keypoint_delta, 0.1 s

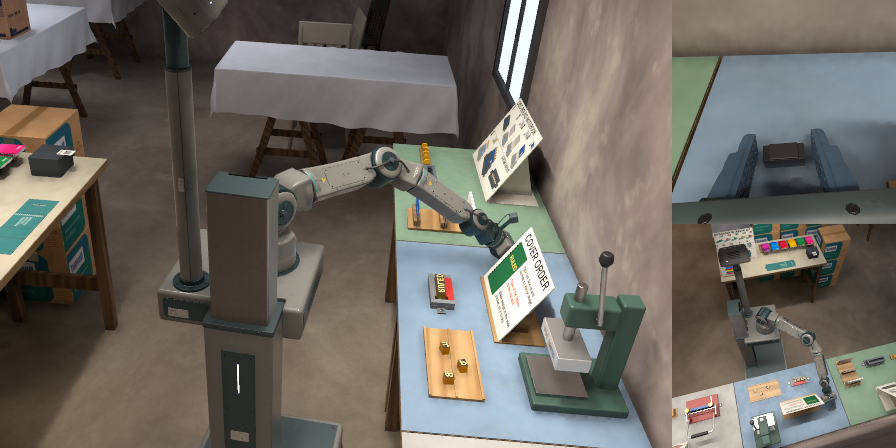R 647 1081 1699, 82 57 3, 4 0 -100, 44. Base. Camera 1107, 3 50 86, 100 -6 0

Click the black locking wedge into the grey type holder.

R500500500501500479500500523 B500500500
